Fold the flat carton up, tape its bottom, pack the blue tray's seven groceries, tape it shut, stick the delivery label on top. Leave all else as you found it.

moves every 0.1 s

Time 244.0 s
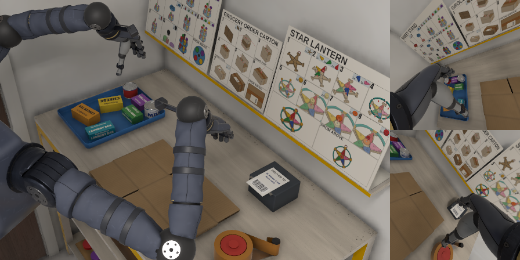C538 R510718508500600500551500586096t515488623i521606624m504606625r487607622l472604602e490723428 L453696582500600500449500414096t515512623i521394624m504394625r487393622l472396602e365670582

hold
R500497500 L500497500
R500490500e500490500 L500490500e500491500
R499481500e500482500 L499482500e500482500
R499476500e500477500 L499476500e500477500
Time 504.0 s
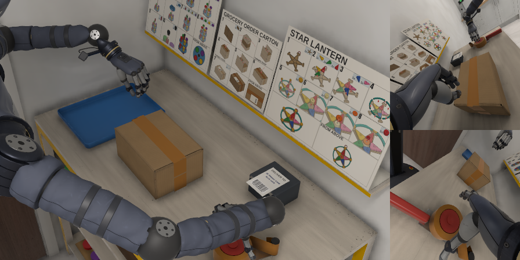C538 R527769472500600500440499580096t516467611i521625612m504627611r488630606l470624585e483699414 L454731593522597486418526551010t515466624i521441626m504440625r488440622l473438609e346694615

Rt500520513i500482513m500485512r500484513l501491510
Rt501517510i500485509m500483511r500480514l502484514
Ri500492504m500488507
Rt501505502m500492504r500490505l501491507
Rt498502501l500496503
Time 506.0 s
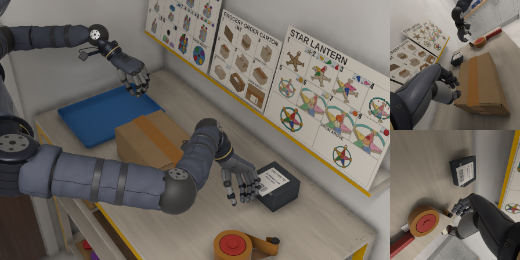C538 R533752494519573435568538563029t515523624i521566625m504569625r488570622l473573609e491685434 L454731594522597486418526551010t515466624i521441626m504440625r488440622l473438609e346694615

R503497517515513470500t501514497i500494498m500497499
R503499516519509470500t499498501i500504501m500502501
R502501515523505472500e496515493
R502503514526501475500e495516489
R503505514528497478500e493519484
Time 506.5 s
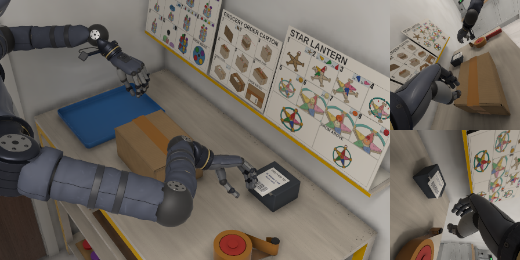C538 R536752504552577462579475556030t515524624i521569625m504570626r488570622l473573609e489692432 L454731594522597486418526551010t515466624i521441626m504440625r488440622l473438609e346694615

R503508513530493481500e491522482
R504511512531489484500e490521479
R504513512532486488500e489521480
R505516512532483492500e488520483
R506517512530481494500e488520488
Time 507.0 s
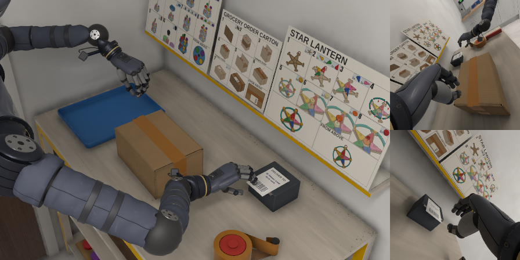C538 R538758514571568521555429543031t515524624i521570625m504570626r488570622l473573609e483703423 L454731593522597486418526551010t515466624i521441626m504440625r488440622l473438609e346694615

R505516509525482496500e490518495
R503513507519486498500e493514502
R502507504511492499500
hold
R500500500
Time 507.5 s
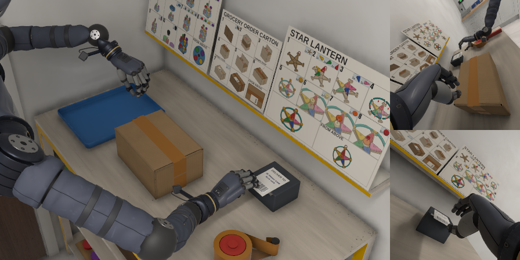C538 R539762517567557548546418534031t515524624i521570625m504570626r488570622l473573609e480709423 L454731594522597486418526551010t515466624i521441626m504440625r488440622l473438609e346694615

hold
R501501500
R507506505
R515512511
R517514514500501500500
R516513512
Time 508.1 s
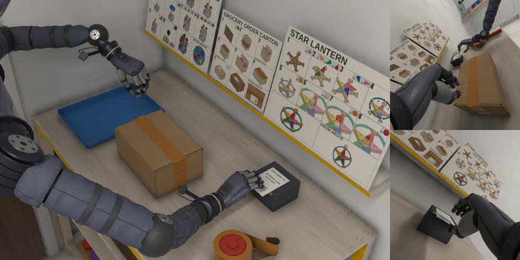C538 R544767521567557547547418533031t515524624i521570625m504570626r488570622l473573609e479712430 L454731593522597486418526551010t515466624i521441626m504440625r488440622l473438609e346694615

R512511509
R509507506
hold
R501501501
Rt500503500i500497500m500496500r500497500l500497500
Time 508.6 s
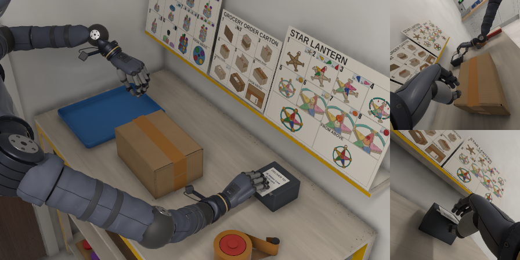C538 R549770524567557547547418533031t515524624i521570625m504570626r488570622l473573609e478714436 L454731594522597486418526551010t515466624i521441626m504440625r488440622l473438609e346694615

Rt500505500i500495500m500494500r500495500l500496500
Ri500495500l500495500
Rt500504500i500495500m500494500r500495500l500495500
Rt500504500i500495500m500494500r500495500l500495500
Rt500504500i500495500m500494500r500495500l500495500
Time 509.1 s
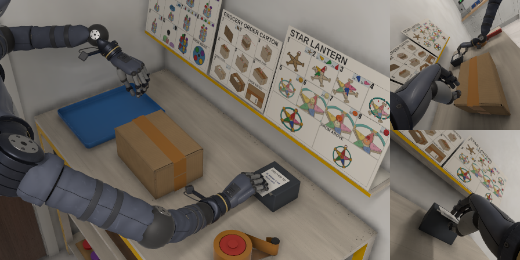C538 R548770524567557547547418533018t515529624i521563625m504562626r488563622l472566609e478714436 L454731594522597486418526551010t515466624i521441626m504440625r488440622l473438609e346694615

Rt500504500i500495500m500494500r500495500l500494500
Rt500504500i500495500m500494500r500495500l500494500
Rt500504500i500495500m500494500r500495500l500494500
Rt500504500i500494500m500494499r500495500l500494500
Rt500504500i500494500r500495500l500494500
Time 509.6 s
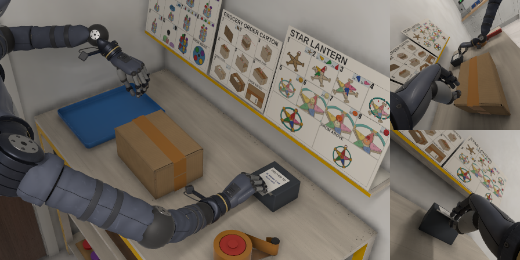C538 R548770524567557547547418533004t515535624i521555626m504553626r488556622l472557610e478714436 L454731594522597486418526551010t515466624i521441626m504440625r488440622l473438609e346694615

Rt500505500m500499500r500495500
Rt500506500
Rt501507497i500495498m500497498r500494500l500495500
Rt502522491i499487495m501492496
Rt505535481i498479489m501488493r501495498
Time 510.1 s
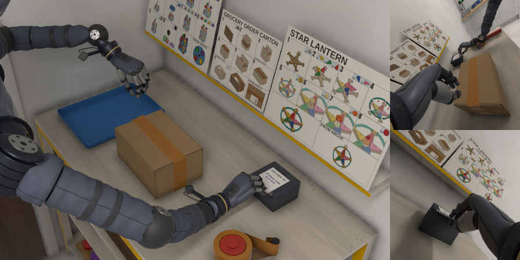C538 R548770524567557547546418533000t515537624i521552626m504552626r488549622l472550610e478714436 L453731593522597486418526551010t515466624i521441626m504440625r488440622l473438609e346694615

Rt505539478i497477488m501487493r501493497
Rm501487493r501493496
hold
hold
R499504499t505536480
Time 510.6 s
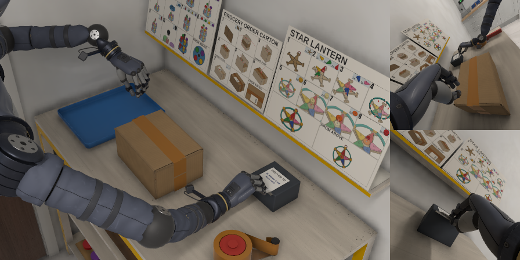C538 R549769524568556547546417533000t515540623i522550625m504551625r487549622l472549610e478714436 L453731594522597486418526551010t515466624i521441626m504440625r488440622l473438609e346694615

hold
R495501496
R490497493
R483492488
R481483485e504488473
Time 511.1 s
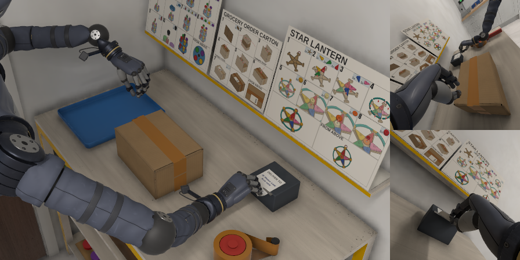C538 R544767521567557547546418533000t515543622i522552626m504552626r488544619l472549610e479713431 L454731594522597486418526551010t515466624i521441626m504440625r488440622l473438609e346694615

R484466488t504532481i497476487r501497499e507480470
R489449493t504530483i497474486m501485491e509473468
R490440497499500501500e509469470
R487439501496501503500e509467477
R478452510488503507500e511468494
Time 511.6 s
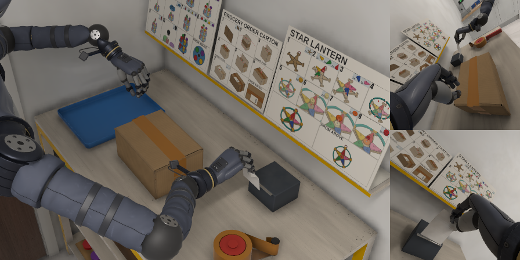C538 R537739518566562543550421536000t515544622i521552626m506552626r489543619l472549610e483699415 L454731593522597486418526551010t515466624i521441626m504440625r488440622l473438609e346694615

R468470521479504511500e514471515
R461484529473501514500e516470531
R458493532470497517500e516466541
R458496531471491519500
R458497529474485521500
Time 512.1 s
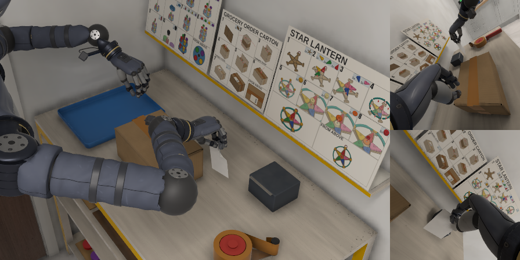C538 R517733531546588511563459566000t516544622i521552626m506552626r489543619l472549610e491682431 L454731594522597486418526551010t515466624i521441626m504440625r488440622l473438609e346694615

R460496527480479521500
R461496526485475521500
R462497525491472520500t504529483m499484490
R463497524497469518500
R465497522504468516500e500497505
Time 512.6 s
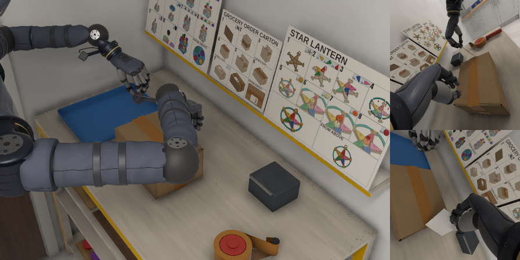C538 R495732545510599500530497595000t516543622i521552626m505552626r489543619l472549610e492671442 L454731594522597486418526551010t515466624i521441626m504440625r488440622l473438609e346694615

R466498521509469515500e499510505
R467499520514470513500
R468500519519471512500
R469501518523474510500t503529484i498474486m500485491
R470500518527477509500
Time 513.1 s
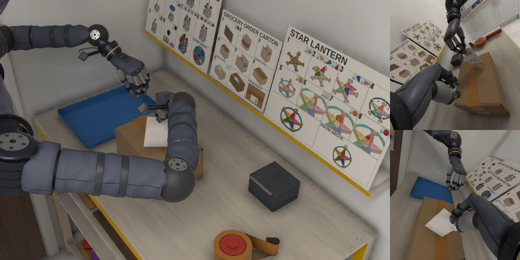C538 R474730558479593530475466591000t516544622i521552626m504551625r489543619l472549610e490686444 L454731594522597486418526551010t515466624i521441626m504440625r488440622l473438609e346693614

R469501517529480507500
R470503516531483507500
R477510511527487506500 L499502497501500501500
R486522505518492504500 L498505492501500502500
R498527495509496502500e483527501 L498509485502500503500
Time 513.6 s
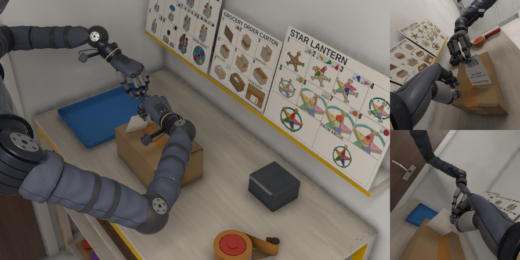C538 R461735566460570559462429559000t516543622i521552626m504551625r489543619l472549610e475717448 L453733591520597487418524552010t515466624i521441626m504440625r488440622l473438609e346693614

R508524485e493515491 L498513480503499504500
R514522479t503528485e497509486 L498514478503499504500
R514523478e496507487 L498514477503500505500
R512524481e495507490 L497515477503500505500
R510523486e495506494 L497515478503499505500
